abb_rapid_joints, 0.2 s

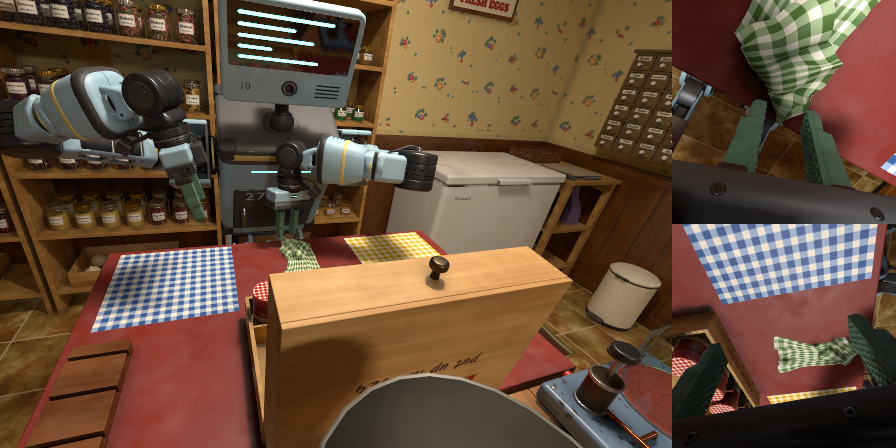R joints 150 58 -85 117 -60 93 153, 420 -215 185, 5 26 -96, -100 -2 -6, 100. L joints 134 11 -85 131 -85 89 -38, 297 -7 38, 10 -6 -99, 35 -93 9, 30. Torso joints 311. Base. Camera 1062 -180 468, -83 34 -45, 33 94 11
T_ROB_R: MoveAbsJ [150.3,57.9,-84.6,117.2,-59.5,92.6,153.1], vmax, fine, tool0;
T_ROB_R: g_MoveTo 99.9;
T_ROB_L: MoveAbsJ [133.6,10.7,-85.1,130.8,-84.6,88.7,-38.5], vmax, fine, tool0;
T_ROB_L: g_MoveTo 29.7;
Set_torso [310.9];
Set_base [0.0,0.0,0.0];

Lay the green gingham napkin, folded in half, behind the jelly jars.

T_ROB_R: MoveAbsJ [150.2,57.9,-84.6,117.1,-59.5,92.6,153.0], vmax, fine, tool0;
T_ROB_L: MoveAbsJ [134.9,11.1,-82.3,130.1,-81.4,89.7,-39.8], vmax, fine, tool0;
